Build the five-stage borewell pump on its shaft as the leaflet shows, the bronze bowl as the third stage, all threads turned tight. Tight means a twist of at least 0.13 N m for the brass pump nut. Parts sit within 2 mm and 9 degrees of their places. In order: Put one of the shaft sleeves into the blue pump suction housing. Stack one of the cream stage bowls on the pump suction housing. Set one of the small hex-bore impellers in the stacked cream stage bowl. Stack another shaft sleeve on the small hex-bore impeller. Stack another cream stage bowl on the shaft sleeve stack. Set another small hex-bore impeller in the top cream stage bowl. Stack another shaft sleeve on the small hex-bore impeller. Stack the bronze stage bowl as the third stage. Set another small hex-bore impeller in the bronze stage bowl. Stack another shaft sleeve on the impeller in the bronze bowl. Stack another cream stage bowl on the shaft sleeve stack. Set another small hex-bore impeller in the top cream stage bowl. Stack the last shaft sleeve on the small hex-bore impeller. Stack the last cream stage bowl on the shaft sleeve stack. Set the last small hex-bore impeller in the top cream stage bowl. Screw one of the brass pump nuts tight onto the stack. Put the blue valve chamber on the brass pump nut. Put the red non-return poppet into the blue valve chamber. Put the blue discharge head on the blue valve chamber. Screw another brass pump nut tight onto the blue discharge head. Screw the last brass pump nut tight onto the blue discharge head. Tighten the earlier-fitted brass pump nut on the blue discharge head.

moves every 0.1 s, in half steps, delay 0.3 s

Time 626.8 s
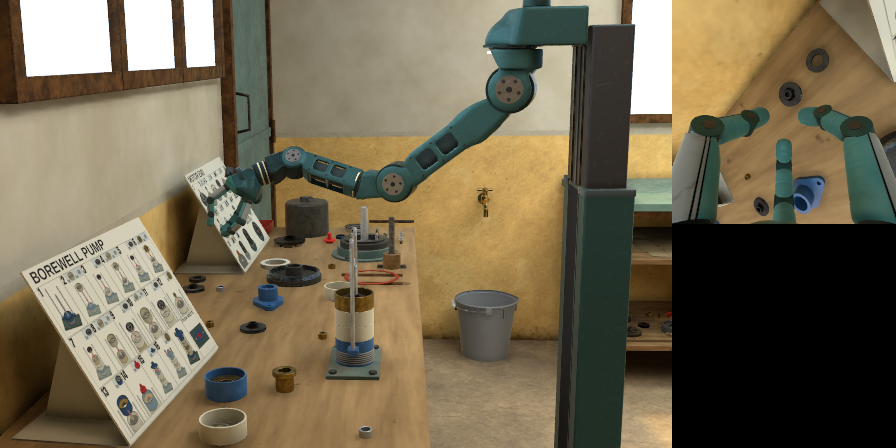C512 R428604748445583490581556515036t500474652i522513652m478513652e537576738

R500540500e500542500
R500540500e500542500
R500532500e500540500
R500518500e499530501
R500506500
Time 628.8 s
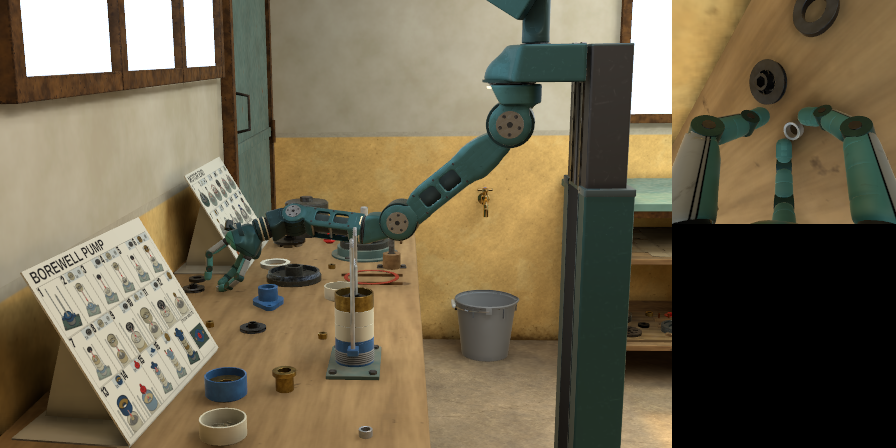C512 R426636740442580489579559515036t500474652i522513652m478513652e538597733

R501504499t500510500i491495500m509495500
Ri493496500m507496500
Rt500503499i495497498m505497498
Rt500504497i492495495m508495495
Rt500507496i487493493m513493493
hold
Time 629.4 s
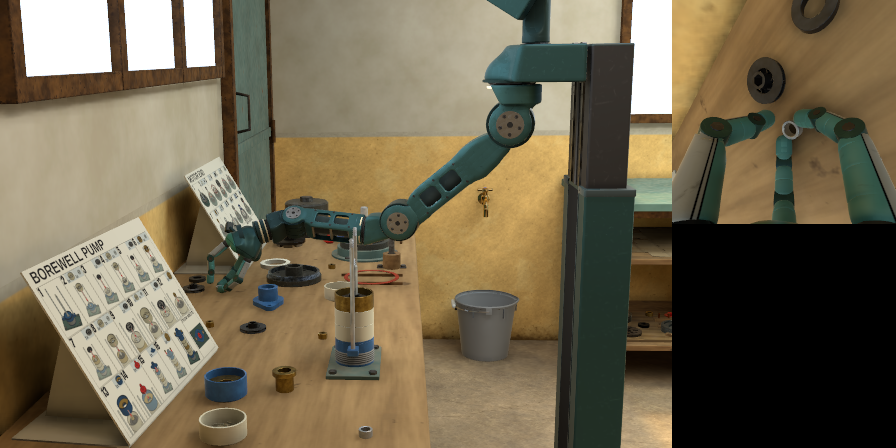C512 R426637739441580489579560515022t500482652i517510653m483510653e538597733

hold
hold
hold
hold
hold
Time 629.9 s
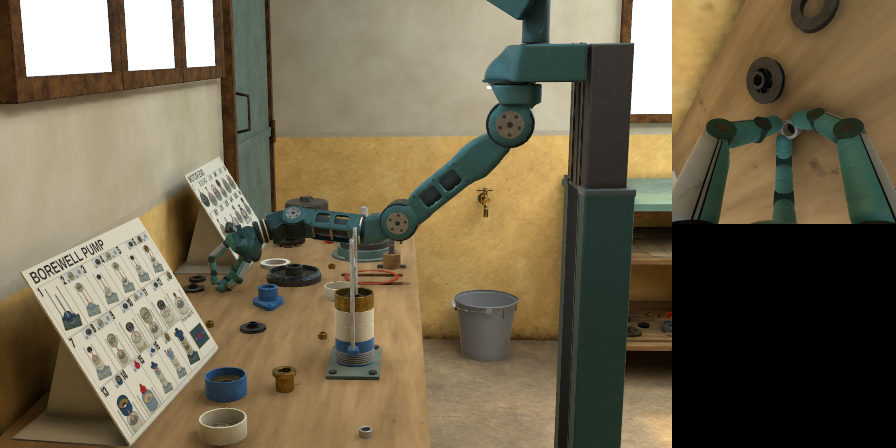C512 R426637739442580489579559515015t500489648i516509651m484509651e538597733

R503468500500492500500
R511438500500482500500
R537440500500472500500
R564460498499466499500
R576486494497464500500
R574510494499466501500
R552538495500470500500
